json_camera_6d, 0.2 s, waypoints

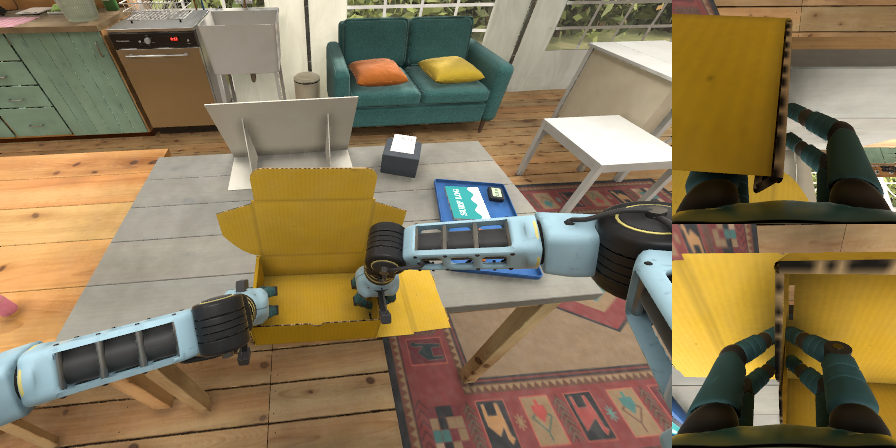R 80 163 661, -1 56 83, -100 7 -6, 0, tips 19 -7 131, 19 7 130, -19 8 131, -19 -7 131. L -168 159 620, -6 11 99, -100 6 -6, 3, tips 19 8 128, 19 -11 128, -19 -12 129, -19 7 128. Base. Head -6 46. Camera 1390, 0 -70 -72
{"right": {"position": [0.080, 0.163, 0.661], "rotation": [0.091, 0.828, -0.554, -0.996, 0.069, -0.060], "gripper": 0.000, "thumb": [0.019, -0.007, 0.131], "index": [0.019, 0.007, 0.130], "middle": [-0.019, 0.008, 0.131], "ring": [-0.019, -0.007, 0.131]}, "left": {"position": [-0.168, 0.159, 0.620], "rotation": [0.065, 0.993, -0.102, -0.996, 0.058, -0.063], "gripper": 0.003, "thumb": [0.019, 0.008, 0.128], "index": [0.019, -0.011, 0.128], "middle": [-0.019, -0.012, 0.129], "ring": [-0.019, 0.007, 0.128]}, "base": [0.000, 0.000, 0.000], "head": [-0.101, 0.800]}

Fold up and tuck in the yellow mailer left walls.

{"right": {"position": [0.079, 0.164, 0.662], "rotation": [0.086, 0.833, -0.547, -0.996, 0.061, -0.063], "gripper": 0.000, "thumb": [0.018, 0.000, 0.129], "index": [0.020, -0.006, 0.124], "middle": [-0.018, 0.000, 0.128], "ring": [-0.018, 0.003, 0.127]}, "left": {"position": [-0.166, 0.164, 0.626], "rotation": [0.062, 0.992, -0.110, -0.997, 0.055, -0.062], "gripper": 0.000, "thumb": [0.019, -0.010, 0.117], "index": [0.019, 0.018, 0.110], "middle": [-0.019, 0.020, 0.107], "ring": [-0.019, -0.022, 0.107]}, "base": [0.000, 0.000, 0.000], "head": [-0.100, 0.800]}
